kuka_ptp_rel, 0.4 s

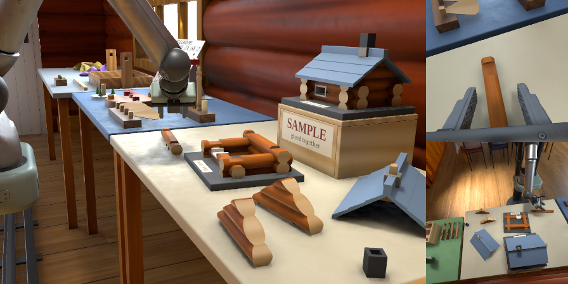R joints 25 24 11 121 -118 -53 -134, 501 48 92, 23 72 -65, 95 -30 0, 52. Torso joints 387. Base. Camera 116 -1075 317, 40 88 -25, 91 -41 1

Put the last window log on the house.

PTP_REL {A1 -0.75, A2 4.02, A3 0.49, A4 -1.38, A5 -2.45, A6 -0.36, A7 -3.83}
